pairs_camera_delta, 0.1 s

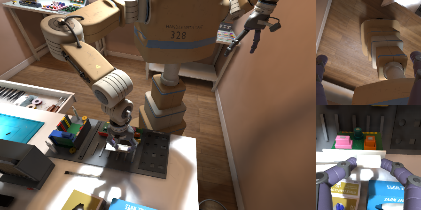R -139 170 574, -11 70 70, 98 18 -3, 33, tips 0 -24 146, 0 25 146. L 352 -227 615, -11 68 72, -92 21 -33, 126, tips 0 75 146, 0 -74 147. Base. Camera 689, 11 -68 -72

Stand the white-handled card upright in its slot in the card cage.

R: position x=-42 y=-28 z=-5 rotation rx=-2.4 ry=-0.7 rz=+0.3 grip=-15 thumb thumb_x=+0 thumb_y=+15 thumb_z=-6 index index_x=+0 index_y=-23 index_z=-8 | L: position x=-1 y=+0 z=+0 rotation rx=+0.0 ry=+0.0 rz=+0.0 | base forward=+0 left=+0 turn_left=+0.0
